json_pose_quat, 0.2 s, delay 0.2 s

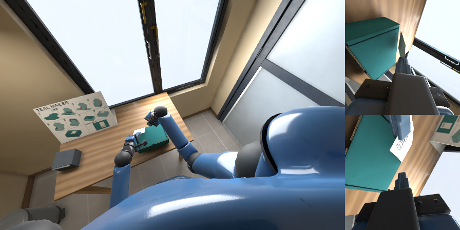R 548 10 163, 34 37 -86, 57 65 50, 0. L 481 92 167, 79 -31 -53, 56 2 83, 0. Base. Camera 98 -22 862, 54 -17 -82, -30 -95 0
{"right": {"position": [0.548, 0.010, 0.163], "rotation": [0.093, 0.344, 0.902, 0.243], "gripper": 0.000}, "left": {"position": [0.481, 0.092, 0.167], "rotation": [0.429, 0.664, 0.569, 0.228], "gripper": 0.000}, "base": [0.000, 0.000, 0.000]}

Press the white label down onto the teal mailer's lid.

{"left": {"position": [0.475, 0.010, 0.165], "rotation": [0.430, 0.655, 0.577, 0.232]}}
